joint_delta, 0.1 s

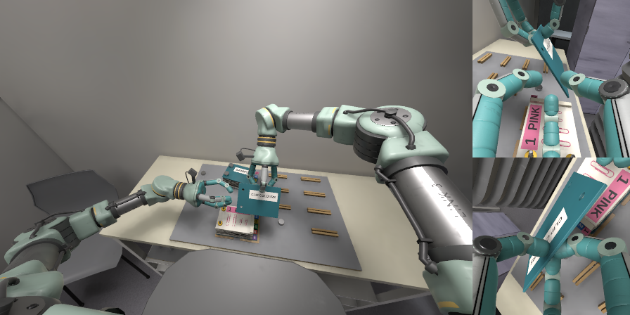R joints 99 8 -112 70 -82 116 -164, 434 -23 195, -60 0 -80, 80 0 -60, 0, tips 0 -10 132, 6 5 131, -5 5 132. L joints 34 52 -55 103 -43 56 -163, 414 87 170, 0 -100 0, -77 0 64, 25, tips 0 21 147, 18 -10 146, -18 -10 146. Torso joints 366. Base. Camera 109 14 628, 74 11 -67, 15 -99 0

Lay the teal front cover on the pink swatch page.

R500501500501500499501512t500517486i479487477m521485475 L509481491509490472522499t500498500i499501500m501501500 B500500500
